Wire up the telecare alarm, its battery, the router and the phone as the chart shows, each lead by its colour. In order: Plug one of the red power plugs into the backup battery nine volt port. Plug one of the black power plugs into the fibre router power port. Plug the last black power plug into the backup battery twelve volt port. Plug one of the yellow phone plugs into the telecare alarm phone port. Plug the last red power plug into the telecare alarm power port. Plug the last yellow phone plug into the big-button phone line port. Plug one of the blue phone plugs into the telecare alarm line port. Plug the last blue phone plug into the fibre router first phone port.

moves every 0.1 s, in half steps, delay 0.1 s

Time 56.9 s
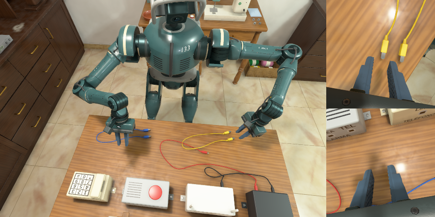C556 R452686329495591459401500510024e399666392 L592707349468594492475500597024e643640419

L494532504
L493540506499496502500
L494542504
L495538502500498500500
L497530501
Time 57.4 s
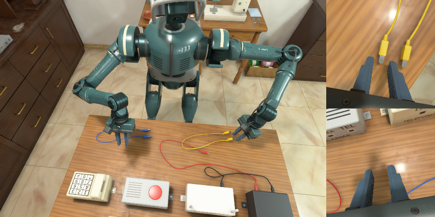C556 R452686329495591459401500510024e399666392 L590717350467594491473500596024e642640417

L498520499
L498510499
hold
L500504500
L500504500500500500476
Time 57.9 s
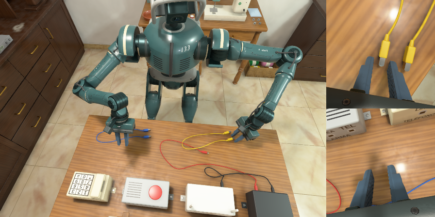C556 R452686329495591459401500510024e399666392 L590719350468594491473500596024e642640416

hold
hold
hold
hold
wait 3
R503500499500498500503 L500492500
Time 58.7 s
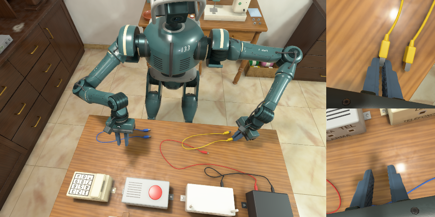C556 R452686329495591459401500510024e399666392 L590719350468594490473500596007e642640416

R507500499501496498500 L497480501
R511498500500496496500 L486462496496506498500
R515498500500494496500 L474452491491512496500
R522498501501490494500 L459460484483520495500
R528498501500486491500 L446476483479524493500
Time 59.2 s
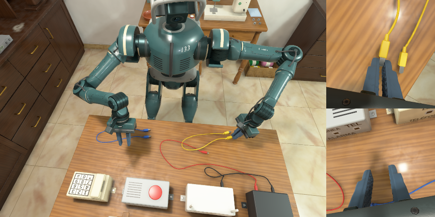C556 R455685329501591459400503505027e400667392 L584710348469594487481508598007e642640415

R532498501500482489500 L439486480476526494500e494490465
R537496501500482489500 L437490479476528496500e492490464
R537496501500482489500 L439492480475528498500e492492464
R539496502501480487500e501502498 L439492480474526500500e489492465
R537496501503480488500e510510493 L437490479475526502500
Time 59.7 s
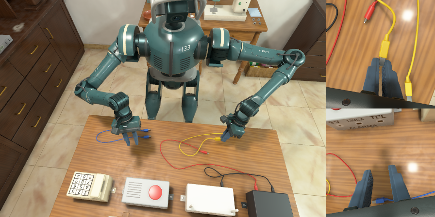C556 R465684329518590461402514487027e401667391 L567707342467591473507531595007e639637405

R537496501503482488500 L437490479475526502500
R540496502503482488500 L436490481476528505500
R538494503503482488500 L436488481476528505500
R538496503503480488500 L436488481475526507500
R536496503503480488500 L434490480476526509500
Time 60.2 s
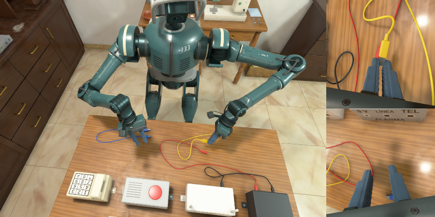C556 R475683329534588468408525470027e405670389 L549704337456581463528552581007e635637395

R538496503503482488500 L434490480476526509500e481498463
R538496503505482489500 L436488483478526510500e477498462
R536496503505480489500 L436488483479528513500e477500464
R536494503505480489500 L436488483478528515500
R538496503505482489500 L435488485480526515500
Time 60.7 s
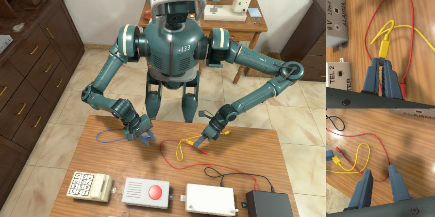C556 R485682330547585478417535457027e409671386 L533701333439569461539569561007e630637387

R539500506505482489500 L435486485480526515500
R538506508505482489500 L435486485481526518500
R540512509506482492500 L436488487483526519500
R537520510505486493500 L442488488486524518500
R531526509502490495500 L453490488489520515500
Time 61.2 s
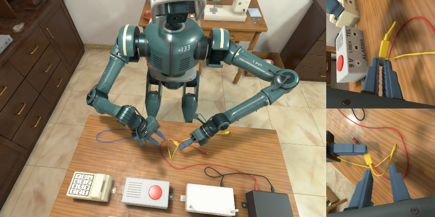C556 R496684332558581492430545445027e417674383 L513698329419549470538585536007e618634373

R522528510 L469492491492514509500
R514526508 L482494496496508505500
R510518507 L492498499
R505510502
R502504501
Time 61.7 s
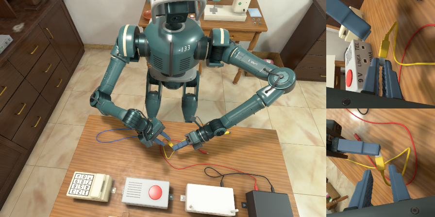C556 R500690334559580494431547444027e418677384 L508696328414544474537588530007e610627368

hold
hold
hold
R504508500501500498500
R512518499
R516524498503498499500
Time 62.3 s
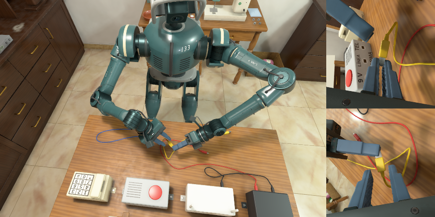C556 R502692334560580494432547444027e419678384 L508696328414544474537588530007e610627368

R520526500
R518524499
R512518499
R507508499
hold
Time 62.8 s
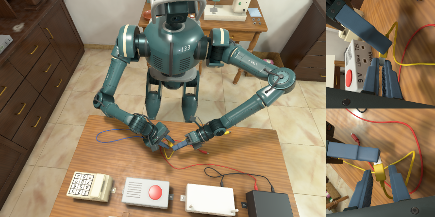C556 R505697334560580495432548444027e421680384 L508696328414544474537588530007e610627368

R500500500
R499500502500500500473
hold
R500500500
hold
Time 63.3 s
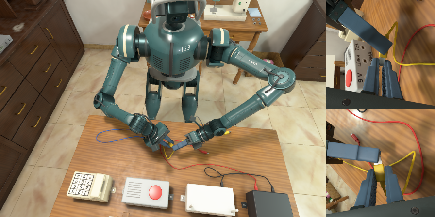C556 R505697334560580495432548444014e421680384 L508696328414544474537588530007e610627368

hold
hold
L500500500499502502517
hold
hold
hold
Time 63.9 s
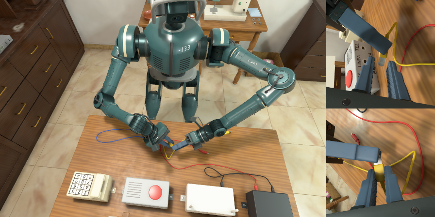C556 R506697334560580495432548444014e421680384 L508696328414544474536588530024e609626367

L505496502
L512492507500498500500
R496500498498502499500 L516490507502494496500
R493500497497504501500 L515494505505488493500
R489502495498506504500 L514496504508484492500e552576536
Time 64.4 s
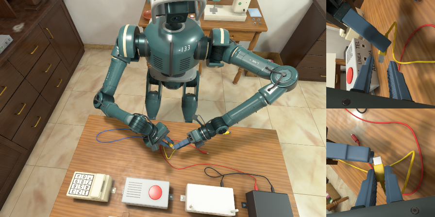C556 R505697333560580494432547445014e421680385 L511695329416546471537587533024e615629371

R488502493498508504500e497500503 L520496504508482491500e550584541
R473502486496516509500e487500505 L523496497512472488500e532578536
R451502478493528516500e475494507 L523500493520458485500e514562519
R429504469490540524500 L525500487525446483500
R412512462487548529500 L523500488527442483500
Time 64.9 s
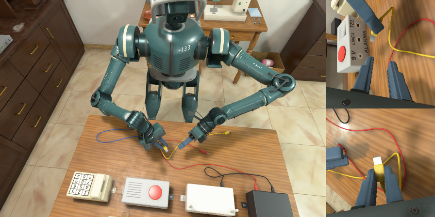C556 R496698329550585481419538456014e418679386 L517694328432560457534577554024e623646378

R404518456490554533500 L520502489530442487500
R402522455492556534500 L519504491533444490500
R412524453495550533500 L518502493533444495500
R428526449497540527500 L516502494533442499500
R452520455498528519500 L513504495533442504500e466494472
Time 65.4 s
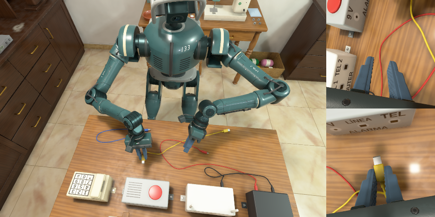C556 R471704317508591460400508499014e412675387 L522695326465579450502554584024e615648371

R473514466500516511500 L511504494534444508500e475490478
R486506481500508504500 L511502496532444512500
L509502495529444515500
L507502494526444520500
L504502495523444523500
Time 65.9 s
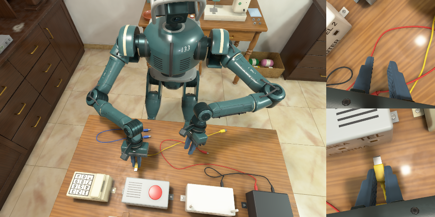C556 R466706311496592460401501510014e415674384 L525696324480590463446521581024e608648366

R500500500 L505502493519448521500
L502500495515458520500
L502500495511468516500
L502500496506480511500
L501500498502490505500
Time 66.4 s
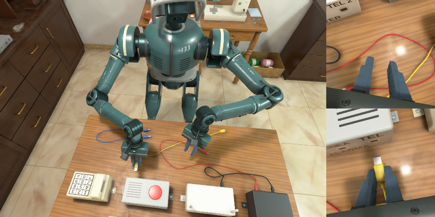C556 R466706311497592460400501510014e415674384 L526696323478592467419501559024e608650367

L500500500499496502500
hold
L500500500
hold
R499504497499500502500
R500508491
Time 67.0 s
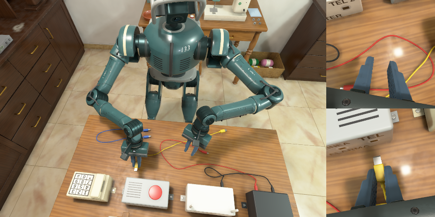C556 R465707311496592460400500510014e415674384 L526696322477591466418500557024e609651367

R502514486497502501500
R501520478496502500500
R500520476
R499514473497500501500
R498508475
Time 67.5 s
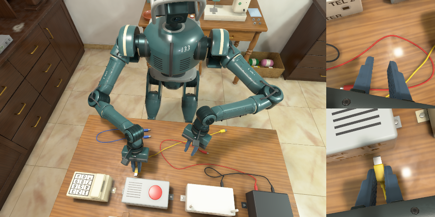C556 R465711306495591458401500511014e417675383 L526696322477591466418500557024e609651367

R497502481
R499498488
hold
hold
R500498496
R499498488
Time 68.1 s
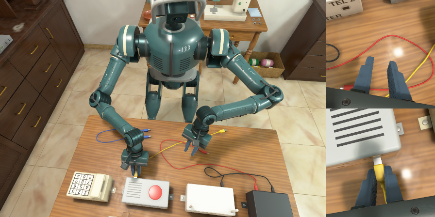C556 R465712303495591458401499511014e419674382 L526696322477591466418500557024e609651367

R497498481
R496498479
R497498477
R496498479
R497498486
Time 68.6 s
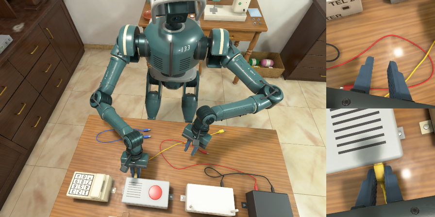C556 R465712301495591459401499511014e421673380 L526696323477591466418500557024e609651367

R498498490
R500498496
R500498500
R499498502
hold
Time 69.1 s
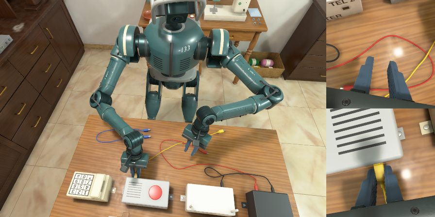C556 R465712301495591458401499511014e420673380 L526696322477591467418500557024e609651367

hold
R499498502498502499510
hold
R499498502500500500500
hold
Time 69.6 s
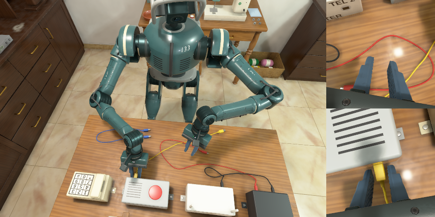C556 R465711301495590457401500511024e420674381 L526696322477591466418500557024e609651367

R502500501 L502500501
R502492505 L512500499
R503480512 L525500498
R509466524499496502500 L547500497
R522456534501490503500 L571500492
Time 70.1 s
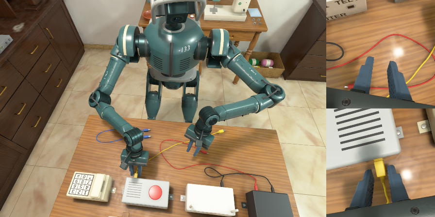C556 R466707304495590457400499510024e418673381 L531696322477591466418500557024e613650370

R545460537502478501500 L596500490
R564472532500468500500 L614500489
R582484532500460500500 L619500488e565478572
R593490532500454500500 L616500490
R599494534500450500500 L610500489
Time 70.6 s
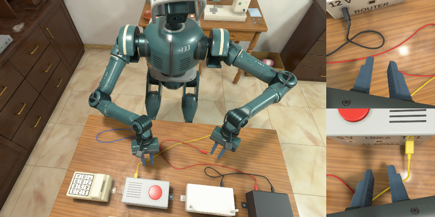C556 R485700313508590458402499478024e422671379 L561696319477591466418500557024e630646387

R604496537500446500500 L600502491
R610500537498444499500 L589500491
R612506538498442499500 L578500492500500500500
R608514538500444500500 L557500494
R601520538501448498500 L537500496
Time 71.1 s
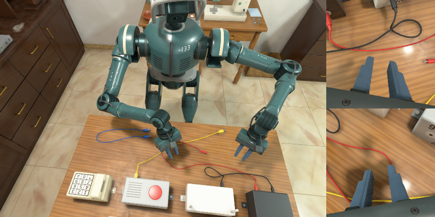C556 R514701323529590467427498432024e434671374 L584696316477591466418500557024e636644399

R594520535501452498500e555510494 L517500496
R587520531501454498500
R579518530500460500500 L500500500
R569514528498464499500
R550510520499472497500
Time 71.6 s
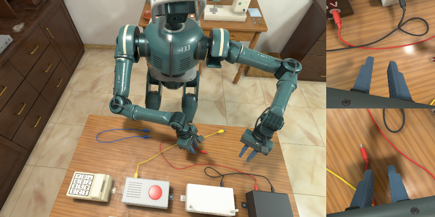C556 R536705331540590481458499409024e446672372 L586696316477591467418500557024e637644399

R532508512501482498500
R516504507500492500500
hold
hold
hold
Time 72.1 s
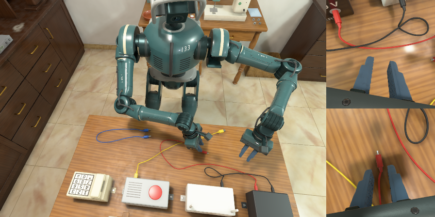C556 R542707333542589485469499405024e452672372 L586696316477591466418500557024e637644399

R505508498
R512516499502498501500
R518528499
R519538495501498503500
R518542495
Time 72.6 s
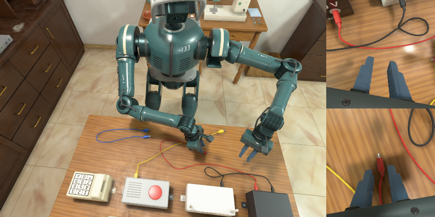C556 R546713333542590487470500405024e456673373 L586696316477591466418500557024e637644399

R514536497500498500500
R510528498
R505520498
R503512499
hold
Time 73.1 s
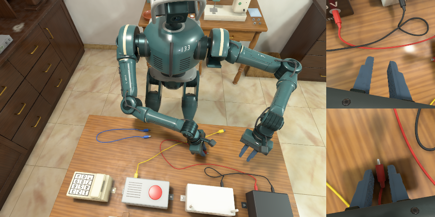C556 R548719332542590487471500404024e459675374 L586696316477591466418500557024e637644399

hold
R500506500500500500476
hold
hold
hold
hold
